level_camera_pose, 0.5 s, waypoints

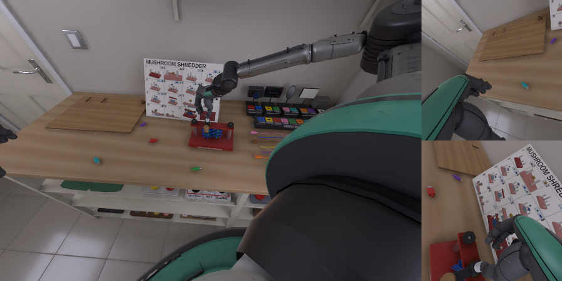R -21 373 501, -2 100 0, -66 -2 75, 30, tips 14 24 124, 24 69 125, 6 69 126, -10 40 66, -22 39 59. L -435 245 182, 0 100 0, 60 0 -80, 96, tips 15 12 123, 21 -106 124, 4 -106 125, -13 -107 122, -28 -104 102. Base. Head -37 46. Camera 525, 2 74 67, 100 -2 0
R495593375498600500434498575030t500500500i500500500m500500500r500500500l500500500 L391561295500600500560500420096t500500500i500500500m500500500r500500500l500500500 B500500500 E500500

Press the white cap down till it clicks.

R495596375498600500433499574017t501503500r500499500l501500499 E500499
